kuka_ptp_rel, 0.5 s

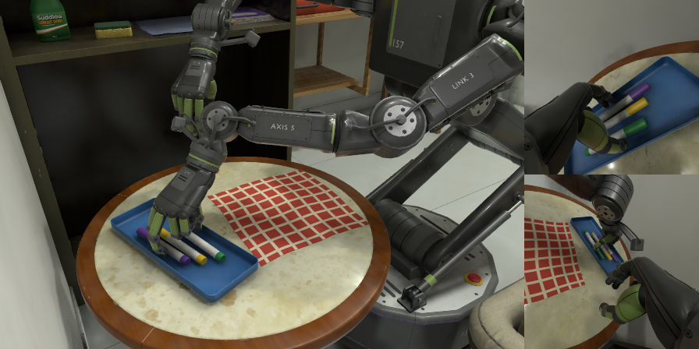R joints 101 44 -110 96 -88 41 -172, 543 -140 715, 0 -1 -100, 71 70 -1, 34, tips 15 23 124, 24 71 125, 6 71 125, -10 40 66, -21 39 59. L joints 60 -4 -49 45 9 -72 58, 673 44 596, 0 0 -100, -95 -32 0, 68, tips 15 -5 125, 24 -88 125, 6 -88 125, -10 -40 67, -21 -39 60. Torso joints 176. Base. Camera 831 655 1087, -41 -76 -51, -88 48 -1

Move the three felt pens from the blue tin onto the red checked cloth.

R: PTP_REL {A1 -0.13, A2 -0.16, A3 0.04, A4 -0.33, A5 0.21, A6 0.01, A7 -0.26}
R: GRIP(33.5)
L: PTP_REL {A1 -0.28, A2 -0.76, A3 -0.10, A4 -2.81, A5 -0.44, A6 2.41, A7 0.20}
L: GRIP(68.3)
